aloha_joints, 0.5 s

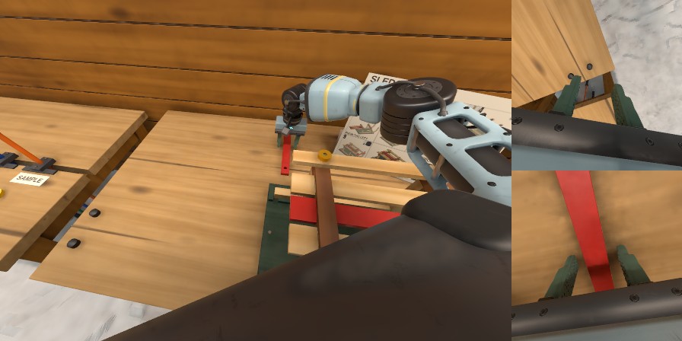R joints 116 32 -112 55 -78 70 50, 645 -328 14, 0 0 -100, 48 88 0, 56. L joints 142 71 -87 111 -73 111 -112, 419 384 313, 0 0 -100, -42 91 0, 44. Torso joints 379. Base. Head -20 52. Camera 195 -26 514, 58 -21 -79, -34 -94 0
[2.485, 1.245, -1.514, 1.942, -1.278, 1.931, -1.951, 0.40, 2.028, 0.560, -1.954, 0.960, -1.363, 1.215, 0.875, 0.51, 0.379, 0.000, 0.000, 0.000, -0.348, 0.908]

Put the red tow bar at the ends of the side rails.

[2.485, 1.245, -1.514, 1.942, -1.278, 1.931, -1.952, 0.40, 2.026, 0.562, -1.951, 0.961, -1.362, 1.213, 0.866, 0.00, 0.379, 0.000, 0.000, 0.000, -0.348, 0.908]
